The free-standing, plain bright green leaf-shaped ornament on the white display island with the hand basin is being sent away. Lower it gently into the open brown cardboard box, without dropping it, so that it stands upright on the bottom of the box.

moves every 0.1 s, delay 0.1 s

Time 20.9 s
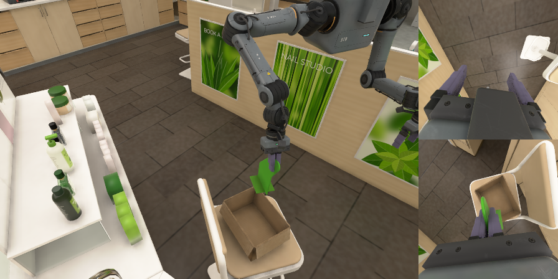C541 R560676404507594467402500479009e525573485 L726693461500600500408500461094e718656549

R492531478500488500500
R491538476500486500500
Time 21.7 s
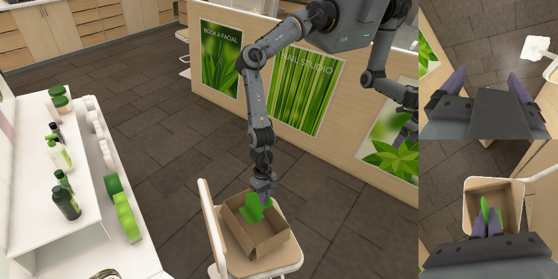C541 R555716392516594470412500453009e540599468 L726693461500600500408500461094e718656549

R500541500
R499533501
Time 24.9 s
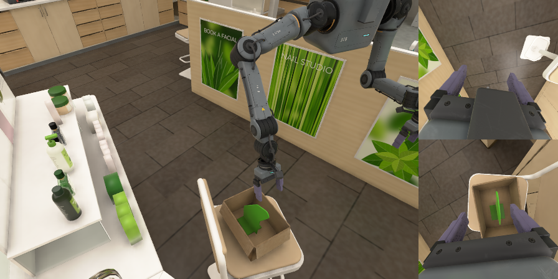C541 R560705399516594470412500453094e532589474 L726693461500600500408500461094e718656549

hold
hold
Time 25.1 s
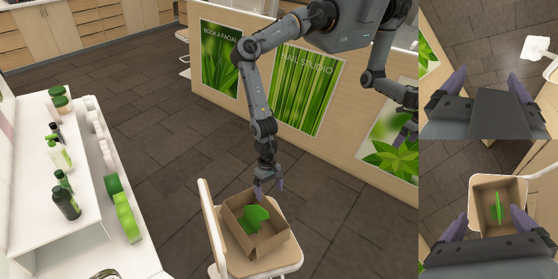C541 R560705399516594470412500453094e532589474 L726693461500600500408500461094e718656549

hold
hold
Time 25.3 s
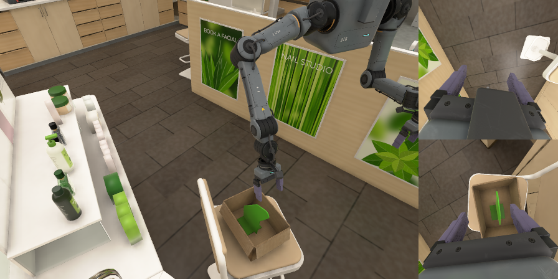C541 R560705399516594470412500453094e532589474 L726693461500600500408500461094e718656549

done
